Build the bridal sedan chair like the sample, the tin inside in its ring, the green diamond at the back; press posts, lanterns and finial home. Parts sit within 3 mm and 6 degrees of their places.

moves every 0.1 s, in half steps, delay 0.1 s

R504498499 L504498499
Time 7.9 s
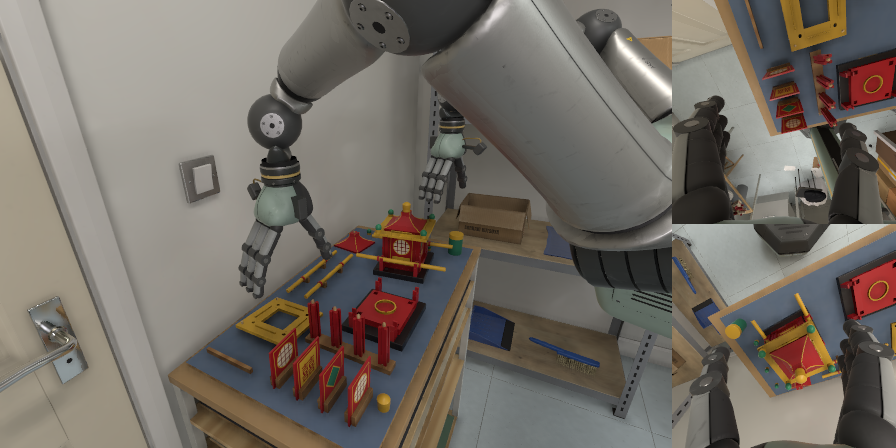C523 R571572469501600500424500435126t500425645i523574647m500574647r477574647e645485469 L480574378500600500577500564126t500576645i523426647m500426647r477426647e516486313

hold
L502498500502498500500
L502498500504494499500
R502500500 L504500501507492495500e497504493
L504502501510488494500
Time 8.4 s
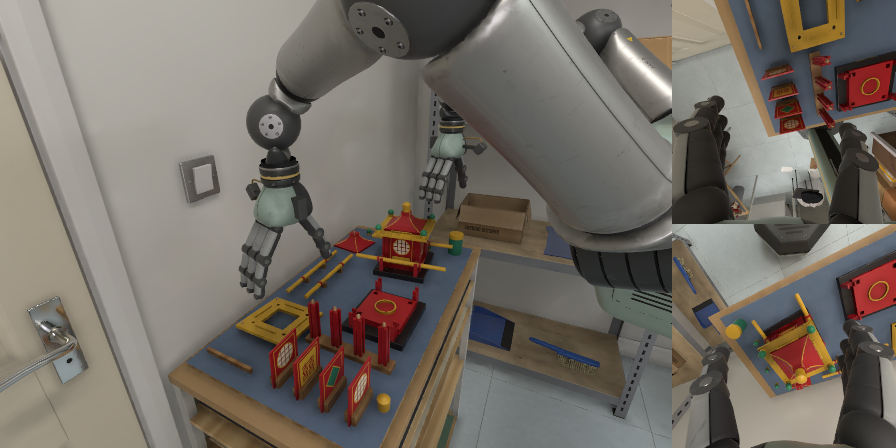C523 R571572469501600499424500435126t500425645i523574647m500574647r477574647e645485469 L480574378501600502575497566126t500576645i523426647m500426647r477426647e516486312

L503502503512486492500e497508485
L505502503514482491500
L507500506515480489500e498514475
L506502508518478486500e500516473
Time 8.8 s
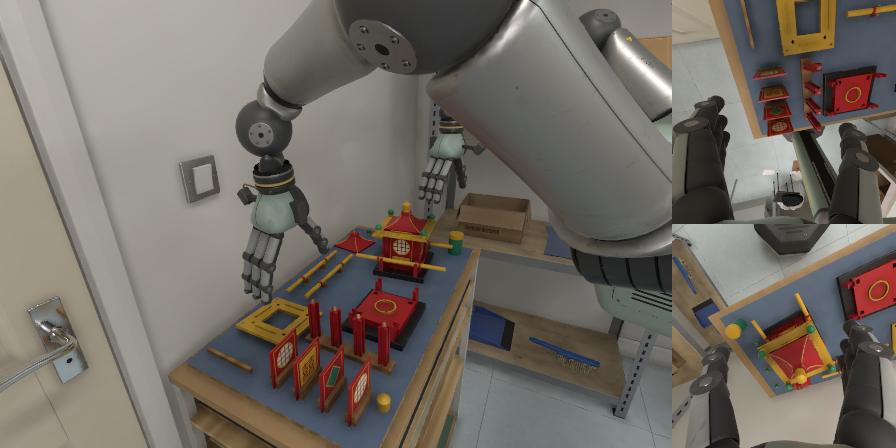C523 R571572469501600499424500435126t500425645i523574647m500574647r477574647e645485469 L480575379507599512566486574126t500576645i523426647m500426647r477426647e515489307

L508500510520474484500e499522469
L512500511521472480500e496528462
L513500515524472477500e494532462
L514500518525472473500e493538459
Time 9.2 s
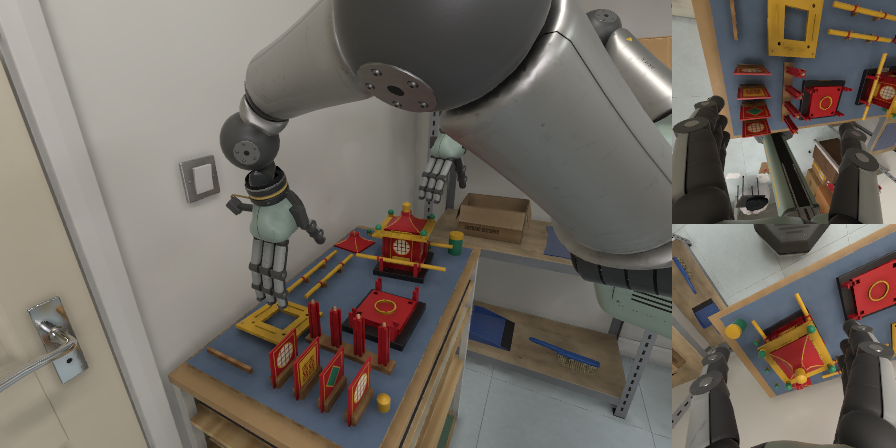C523 R571572469501600499424500435126t500425645i523574647m500574647r477574647e645486469 L482575382517594529547467582126t500576645i523426647m500426647r477426647e515493299

L518496521526470469500e493544459
L521492523527472465500e495548460
L525490526527474461500e494552462
L528486529526474457500e492560463
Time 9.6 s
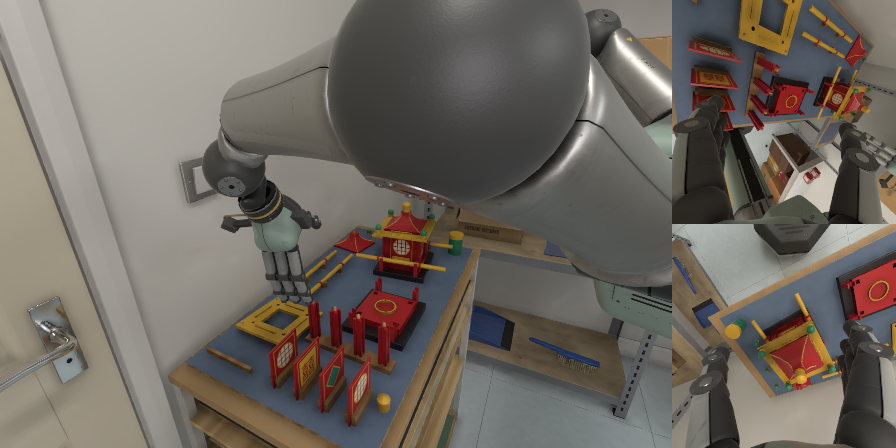C523 R571572469501600499424500435126t500425645i523574647m500574647r477574647e645486469 L486574387530581551517443580126t500576645i523426647m500426647r477426647e515503289

L532482530526476451500e490570465
L533480528524480450500e490574471
L528484523519484453500e489576477
L523492516513486460500e491570484
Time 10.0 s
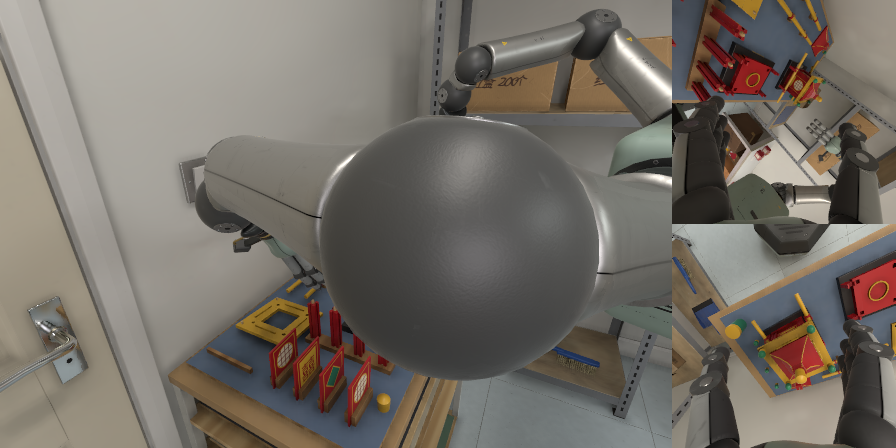C523 R571572469501600499424500435126t500425645i523574647m500574647r477574647e645486469 L492570394545556570481430568126t500576645i523426647m500426647r477426647e513517281

L516504510507490469500e492560490
L512512509501492476500e490554500
L514516511499492477500e489556502
L517518514497494479500e488554508
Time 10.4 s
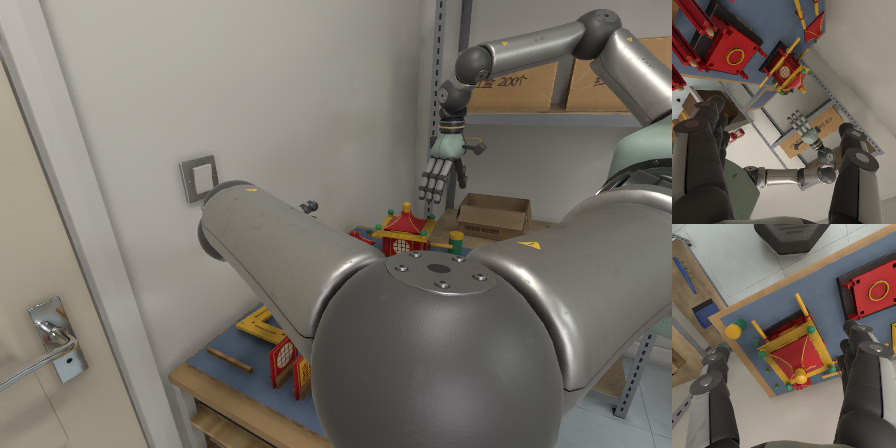C523 R571572469501600499424500435126t500425645i523574647m500574647r477574647e645486469 L495571397550542576460434563126t500576645i523426647m500426647r477426647e512530279

L524518520497498479500e484552515
L529516527494500480500
L535514535494502480500e479552528
L539512538492504482500e480540534
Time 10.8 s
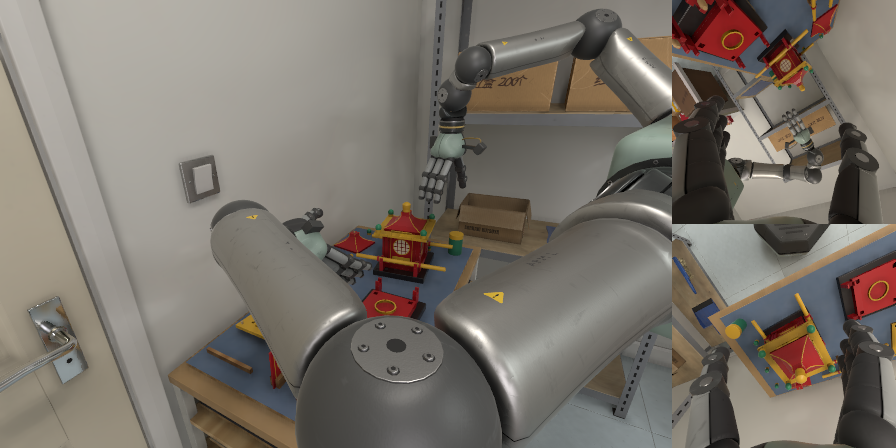C523 R571572469501600500424500435126t500425645i523574647m500574647r477574647e645485469 L500575403555536575449444565126t500576645i523426647m500426647r477426647e509541281

L544508541491506484500e476534540
L549508544489510485500e474534551
L551508545489512487500e475526556
L551502545486512491500e474514558
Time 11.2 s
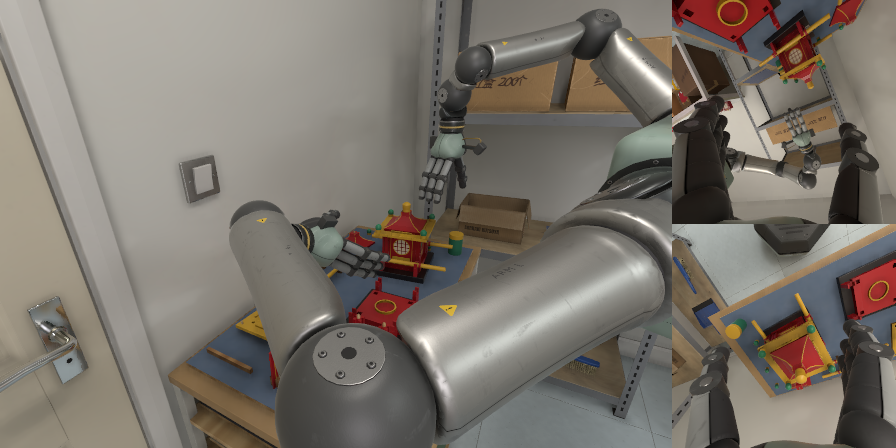C523 R571572469501600500424500435126t500425645i523574647m500574647r477574647e645485469 L509577412564533569446455571126t500576645i523426647m500426647r477426647e504549290

L554502541483512492500e474506560
L555500539482512496500e478496561
L555500537482512500500e475488564
L552500533479512503500e479482565
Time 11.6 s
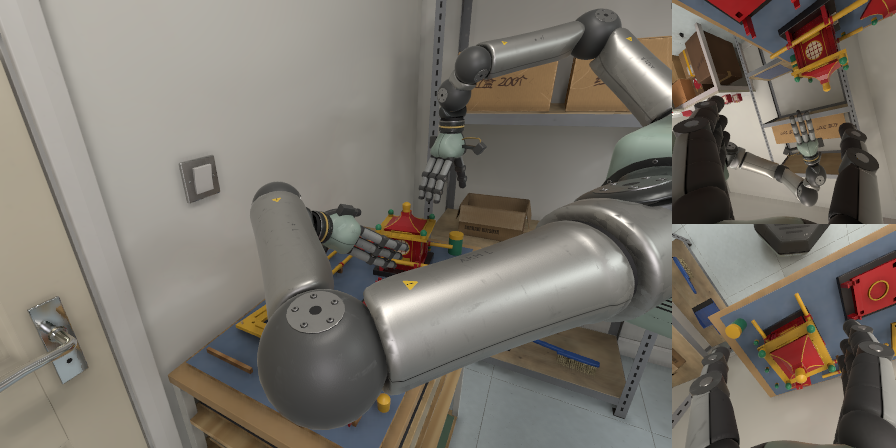C523 R571572469501600500424501435126t500425645i523574647m500574647r477574647e645485469 L520578421572538558451468581126t500576645i523426647m500426647r477426647e498550302

L549500528478512505500e479474565
L546500523478512507500e483464564
L541500520477510511500e488458563
L534500514476508515500e492450560
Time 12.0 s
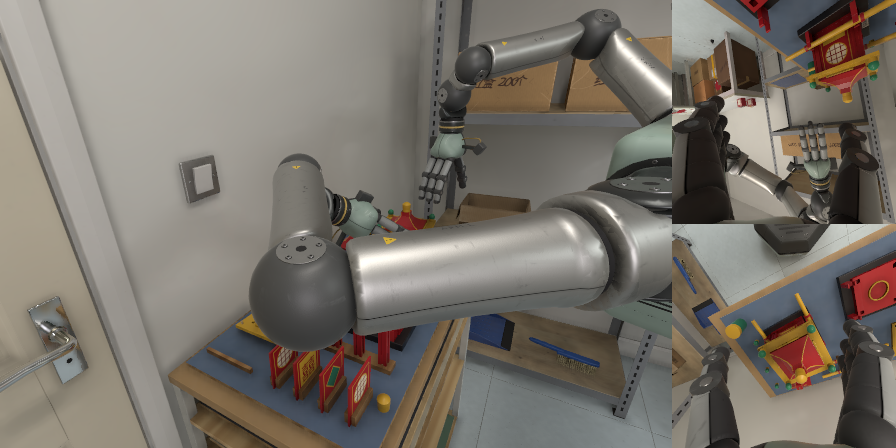C523 R571572470501600500424501435126t500425645i523574647m500574647r477574647e645485469 L530579426575550544460480590126t500576645i523426647m500426647r477426647e494544315

L526500510478506517500e496450554
L519500506477504519500e500446553
L510502500475502521500e503442550
L503498497477500521500e510434545
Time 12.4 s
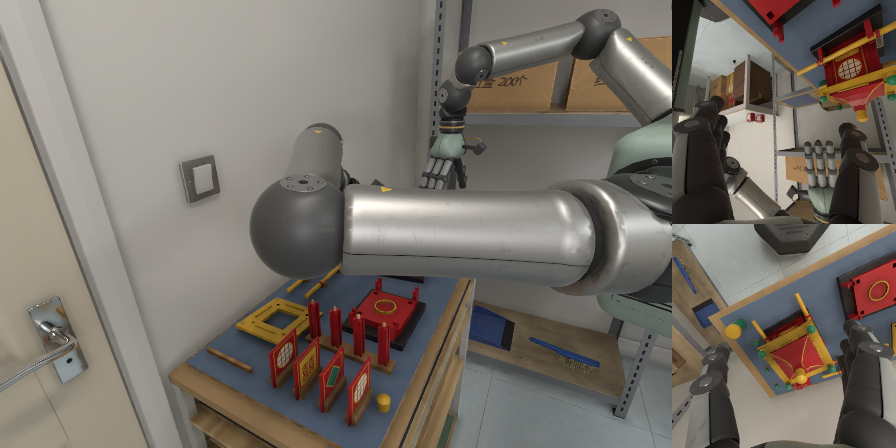C523 R571572469501600500424501435126t500425645i523574647m500574647r477574647e645485469 L535580428568566531466492594126t500576645i523426647m500426647r477426647e493534326

L497496495478498524500e513432540
L490494491480496526500e516436537
L484492488480494526500e520434531
L480490487480492524500e522434528
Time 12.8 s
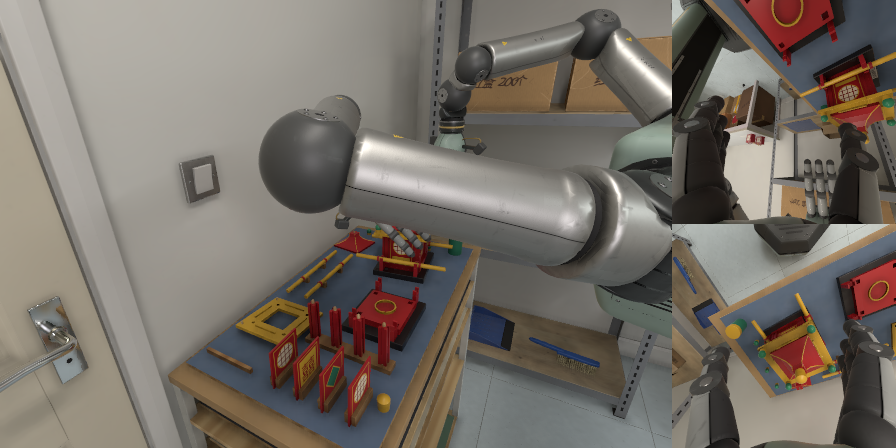C523 R571572470501600500424500435126t500425645i523574647m500574647r477574647e645485469 L532580426555581520464501593126t500576645i523426647m500426647r477426647e496520334

L475488486482492525500e525436524
L471484485484490527500e526440520
L469480483486488525500e529444517
L468478480486488524500e530446513
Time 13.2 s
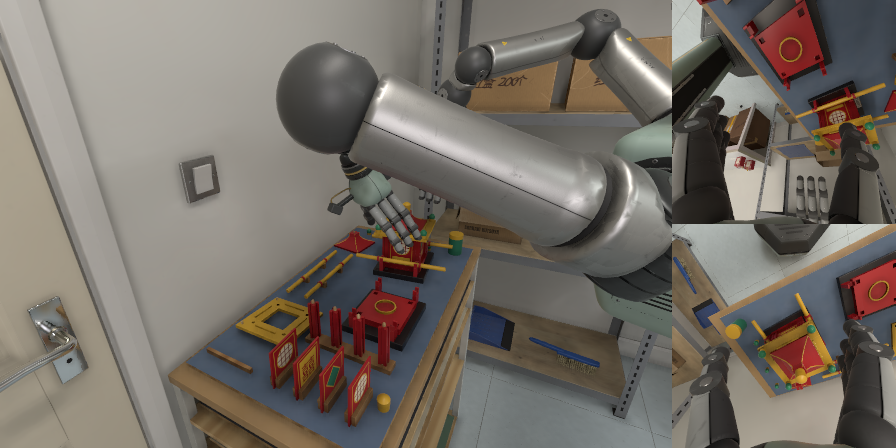C523 R571572470501600499424500435126t500425645i523574647m500574647r477574647e645485469 L525578423537592512457506590126t500576645i523426647m500426647r477426647e501506337

L468478480486488524500e530450513
L470476481489488522500e528454511
L470476481491488521500e527458506
L470474481492488519500e527462506
